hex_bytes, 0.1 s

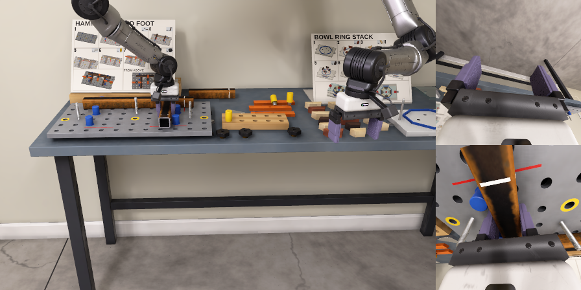R -183 531 1365, 0 100 0, -100 0 -4, 38. L 335 413 918, 0 100 0, -98 0 -20, 94. Base. Camera 593, 0 44 90, 100 0 0

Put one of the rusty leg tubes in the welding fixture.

7F27F180F800800800B3B800800800800800800000800800800
